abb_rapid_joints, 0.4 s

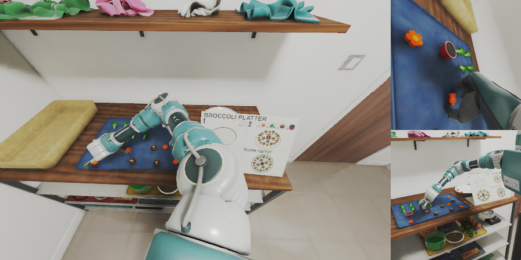R joints 67 54 -95 87 34 -82 79, 547 -388 18, -26 -33 -91, 78 -62 0, 26, tips 14 18 124, 14 75 125, 6 44 74, -10 40 66, -22 39 59. Torso joints 782. Base. Head -76 48. Camera 73 -81 641, 16 -65 -75, -97 -24 0
MoveAbsJ [67.2,53.6,-95.0,87.2,34.1,-82.3,79.1], vmax, fine, tool0;
g_MoveTo 25.9;
Set_thumb [14.5,18.1,124.1];
Set_index [14.4,74.5,125.4];
Set_middle [6.2,43.6,73.7];
Set_ring [-10.1,39.8,66.1];
Set_little [-21.7,39.3,59.2];
Set_torso [781.5];
Set_base [0.0,0.0,0.0];
Set_head [-75.9,48.0];

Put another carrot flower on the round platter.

MoveAbsJ [66.9,53.3,-95.0,86.5,34.1,-81.7,79.1], vmax, fine, tool0;
g_MoveTo 17.9;
Set_thumb [15.0,25.9,124.0];
Set_index [14.6,66.7,125.2];
Set_middle [6.0,43.8,73.7];
Set_ring [-10.1,40.2,65.6];
Set_little [-21.5,39.3,59.4];
Set_base [0.2,0.0,0.0];
